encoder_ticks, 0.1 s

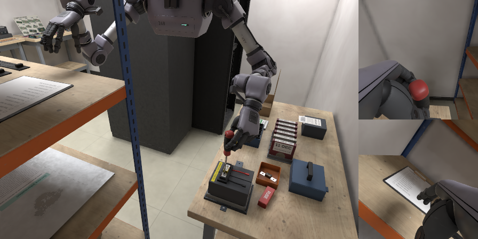R joints 38 23 123 -155 106 -170, 536 -223 543, 26 -1 -97, 97 5 26, 96, tips 15 -12 123, 26 105 124, 5 106 125, -16 106 122, -40 102 103. L joints -7 40 112 37 -56 45, 490 392 273, 15 -42 -89, -93 -36 1, 24, tips 16 -26 124, 22 -67 125, 5 -65 124, -12 -43 56, -28 -41 51. Torso joints 749. Base. Camera 1144 476 755, -79 -33 -52, -39 92 0
2484,2311,3445,282,3259,116,96,15,-12,123,26,105,124,5,106,125,-16,106,122,-40,102,103,1971,2501,3323,2468,1408,2560,24,16,-26,124,22,-67,125,5,-65,124,-12,-43,56,-28,-41,51,749,0,0,2048

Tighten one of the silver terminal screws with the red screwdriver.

2485,2313,3445,283,3260,117,96,15,-12,123,26,105,124,5,106,125,-16,106,122,-40,102,103,2064,2563,3206,2819,1351,2149,10,19,-62,109,20,-46,118,5,-49,117,-12,-43,56,-28,-41,51,749,0,0,2048
